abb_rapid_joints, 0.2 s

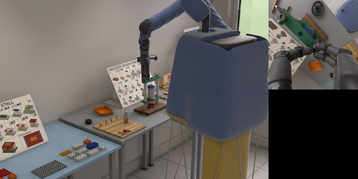R joints 121 28 -120 123 -70 11 40, 643 -129 980, 8 -11 -99, -76 64 -13, 5, tips 0 -15 158, 15 13 161, -15 13 160. Torso joints 652. Base. Camera -1339 1729 1815, 71 -63 -32, -66 -75 0
MoveAbsJ [121.3,27.9,-119.8,123.2,-70.4,11.0,40.3], vmax, fine, tool0;
g_MoveTo 5.4;
Set_thumb [0.0,-14.6,157.8];
Set_index [15.2,13.4,160.5];
Set_middle [-15.2,13.1,159.7];
Set_torso [652.2];
Set_base [0.0,0.0,0.0];

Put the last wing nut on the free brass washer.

MoveAbsJ [119.8,27.2,-118.5,121.1,-73.2,14.2,63.4], vmax, fine, tool0;
g_MoveTo 0.0;
Set_thumb [0.0,-4.2,152.3];
Set_index [15.2,2.9,155.0];
Set_middle [-15.2,4.5,155.2];
